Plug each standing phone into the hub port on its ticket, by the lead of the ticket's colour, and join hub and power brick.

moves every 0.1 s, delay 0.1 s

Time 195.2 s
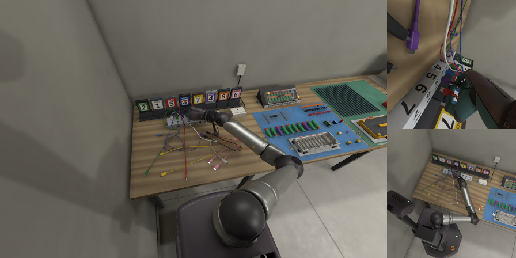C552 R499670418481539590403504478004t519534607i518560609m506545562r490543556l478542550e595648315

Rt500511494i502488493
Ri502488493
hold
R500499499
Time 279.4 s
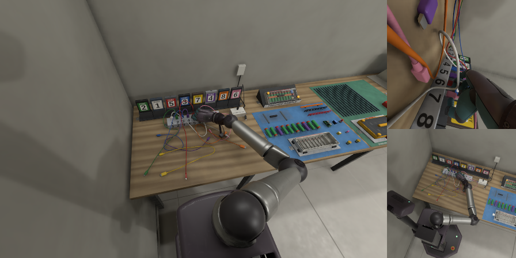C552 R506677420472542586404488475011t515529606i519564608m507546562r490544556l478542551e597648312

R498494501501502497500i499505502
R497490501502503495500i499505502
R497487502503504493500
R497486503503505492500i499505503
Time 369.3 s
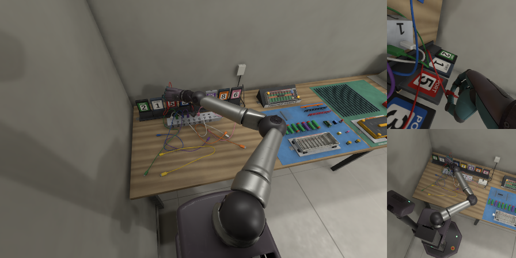C552 R464646433472533590405499470002t518534607i518557608m507546563r490543555l478542551e575618342

R499502498500512500500
R502501500500514500500
R503501501500513500500
R502501501500507500500
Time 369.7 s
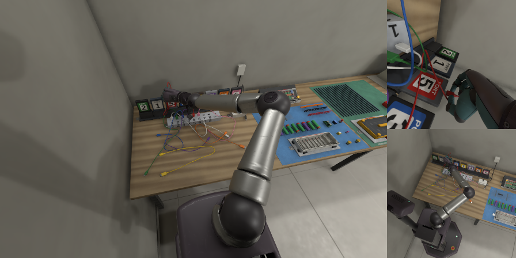C552 R463647433482533593402499482002t516535606i518558608m507546563r490543555l478542551e564589344

R502501501500499500500
R502501500500493500500
R504501500500492500500
R504500501
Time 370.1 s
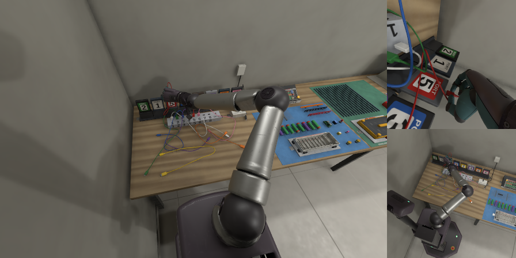C552 R464646433482533593402499481002t516535606i518558608m507546563r490543555l478542551e561584344

hold
hold
hold
hold
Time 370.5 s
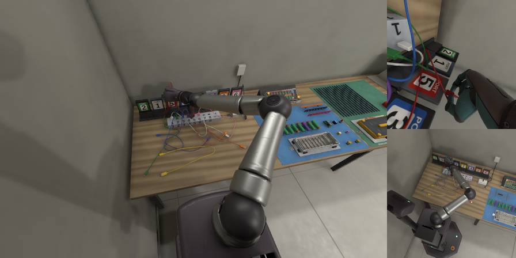C552 R464646433479533592402499478002t518535607i518558608m507546563r490543555l478542551e567593344

R494504496499496501500
R498503498499494502500
R502503500499494503500
R506503502499496503500
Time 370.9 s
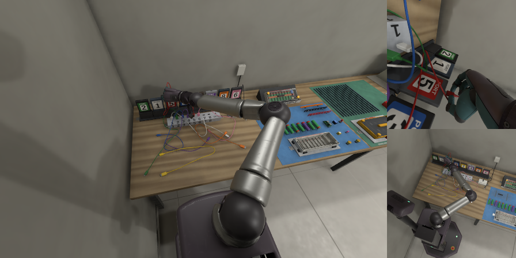C552 R464647433474534591404497473002t516535606i518558608m507546563r490543555l478542551e573608344

R503503501499500502500
R499505498499504501500
R497506497499506501500t504523485i505479485e468409506
R500503498499508501500e454394503
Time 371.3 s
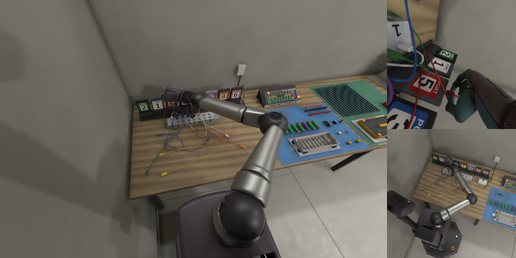C552 R464647433474534591403496474002t516535606i518558608m507546563r490543555l478542551e574613343

R502502500500510501500
R504499502e465446498
R503500501501502500500e495492499
R504500501501497500500e517522500
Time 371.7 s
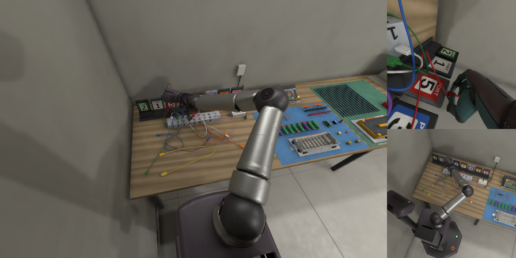C552 R464648433481534592402495482002t514535606i518558609m507546563r490543555l478542551e561585344

R503501501500495500500e522532501
R503502501e516525501
Re509517501
hold
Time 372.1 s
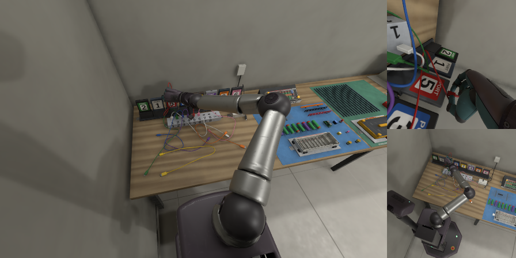C552 R464648433477534591403495478002t515535606i518558609m507546563r490543555l478542551e566590344

hold
hold
hold
R502502500499500502500
R503503501498500504500
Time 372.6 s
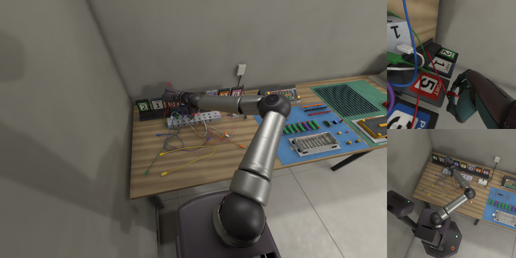C552 R464647433477534591403495478002t515535606i518558609m507546563r490543555l478542551e567592344

R504503501497500507500e510523501
R504504501496500509500e507518501
R504506501496500508500
R503508500496500506500
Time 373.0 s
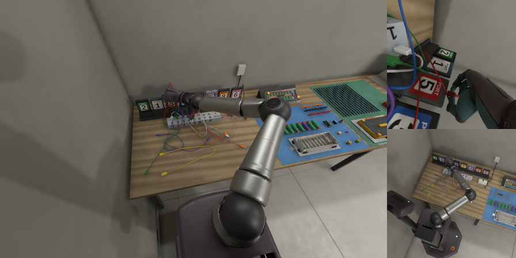C552 R465648433475535590403488478002t515535606i518558609m507546563r490543555l478542551e569597344

R503509500
R502510500
Ri505477483
hold
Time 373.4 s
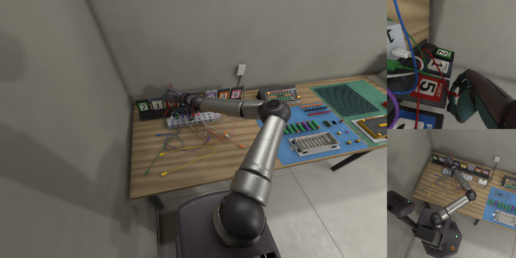C552 R465649433473536589404482478001t514536606i518558609m507546563r490543555l478542551e570598344

hold
hold
hold
hold
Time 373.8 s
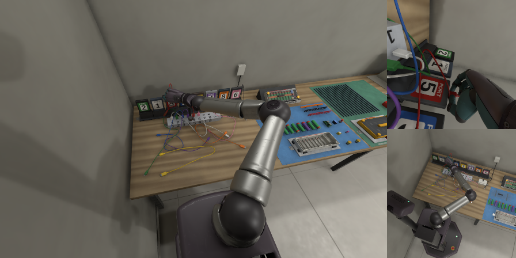C552 R465649433473536589404482478001t514536606i519558609m507546563r490543555l478542551e570599344

R502506500
hold
R502507500
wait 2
R502506500t506520488i504479485m500499501r500500501
R502504500t505510495i502490492m500499505r500498504l500499501
R501502500t504497500i500503497m500498508r500498507l501497505
R501500500t504491503i499508499m500500506r500498508l501497508
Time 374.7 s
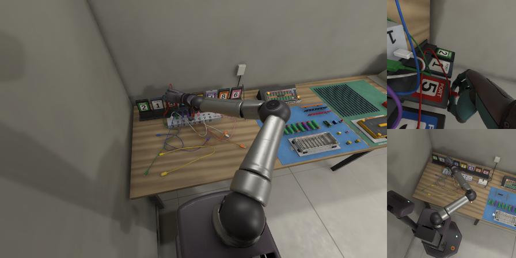C552 R465650433473536589404482478000t514536605i519559609m507544566r490542558l478541552e570599344

R502498498t504489504i498508500m500500506
R503498496t504489504m500500504r500499503
R505497492t505491501r500500502
R507495486t505493500i500499500l500500501
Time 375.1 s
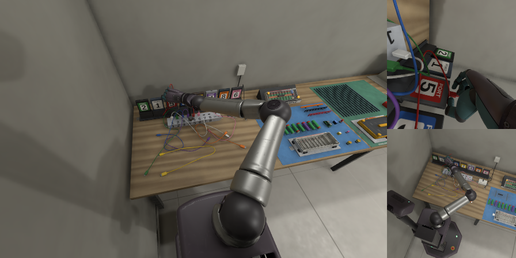C552 R465649432473537589404483478013t515528607i517567608m507544574r490540565l479539559e570598344

R508492478499501500500i500499500
R509489470498502500500t504497501
R508489464495504499500t501501500
R507491462492507498500t498504500
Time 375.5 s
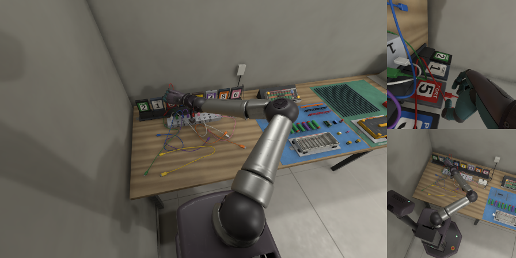C552 R467647426474538589404482479017t520523607i517566608m507544574r490540566l478539560e573594341

R504495463487510497500
R503499465484513496500
R502501465481515496500
R501503464480516497500
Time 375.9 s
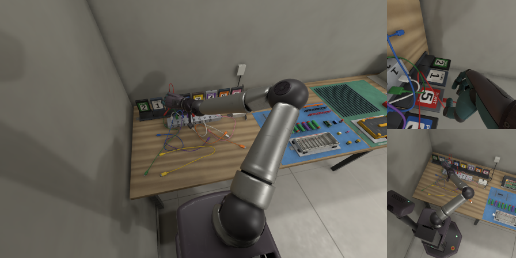C552 R468646414484550585402483491013t518527607i517566608m507544574r490540566l478539560e565572336

R501504462479516498500
R501505460479517499500
R502506458479516500500
R501507456479516500500
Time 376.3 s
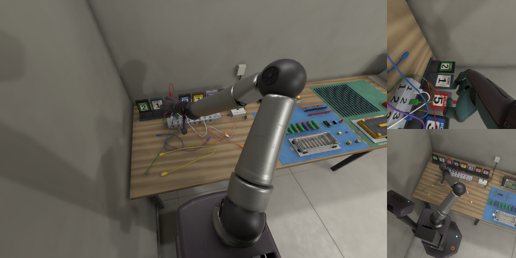C552 R469648402498568573402485511013t518527607i517566608m507544574r490540566l478539560e550554328

R502508455479516501500
R501509454479516502500
R502511452479516504500
R502512452479516505500e482484478
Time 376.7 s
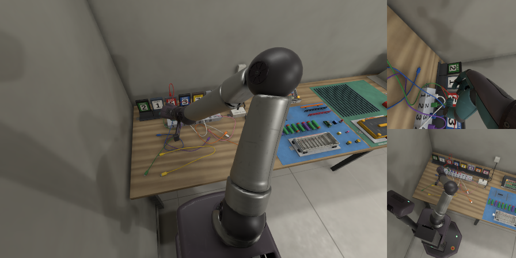C552 R469652388508583555406488531013t518527607i517566608m507544574r490540566l478539560e537543319

R503513451479516506500
R502513452480515507500
R503514452480515508500
R503515453481515508500
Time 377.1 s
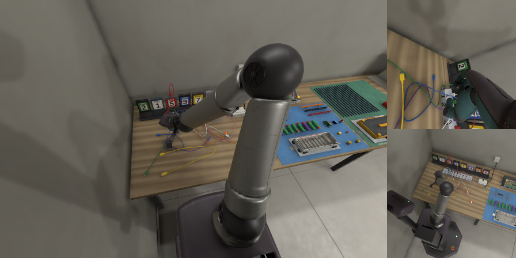C552 R469657370509594532414491551013t518527607i517566608m507544574r490540566l478539560e532538311

R503516453481515509500
R502517454481515510500
R502518456482515511500
R503519457482516512500
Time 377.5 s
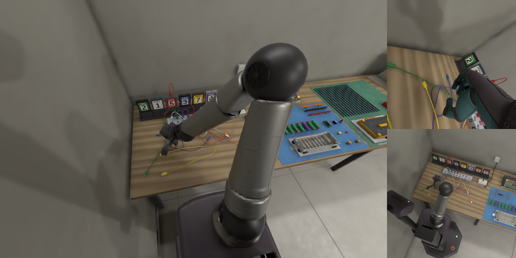C552 R470662357503599514423494564013t518527607i517566608m507544574r490540566l478539560e533538311

R503520459483516513500
R503520461484516514500
R502521464485515514500
R501521467485515515500e540542542
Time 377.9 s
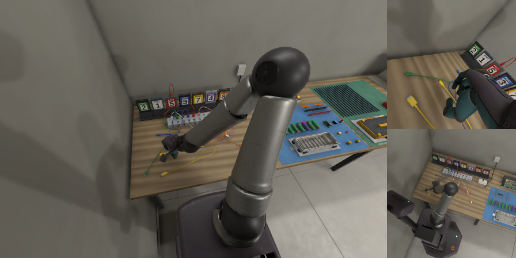C552 R469669342488599495438497578013t518527607i517566608m507544574r490540566l478539560e542545320

R500522470486515516500e543552545
R500522473487515517500e545561545
R500520477489514516500e542564539
R500517481490512514500e538562531
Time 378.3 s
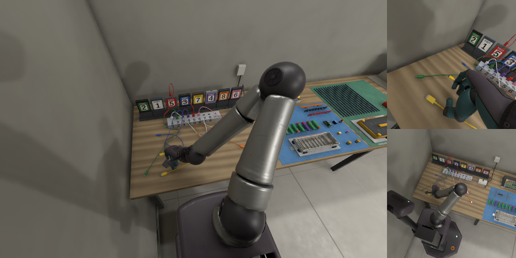C552 R469675334472595485450499587013t518527607i517566608m507544574r490540566l478539560e552557330

R499513486492510511500e530552522
R499510490495507508500e521539515
R500506494497505505500
hold
